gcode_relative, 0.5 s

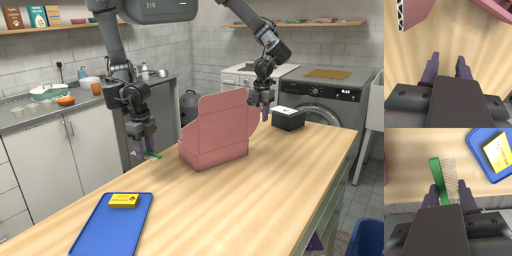R 327 -250 119, 0 -1 -100, 44 -90 0, 40. L 337 266 125, 0 0 -100, -97 -24 0, 35. Base. Camera 1127 -501 559, -80 44 -40, 50 86 -6

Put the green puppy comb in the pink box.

T1 G91 G1 X-24.6 Y108.7 Z1.9 A-0.3 B0.0 C-11.1 S36.8
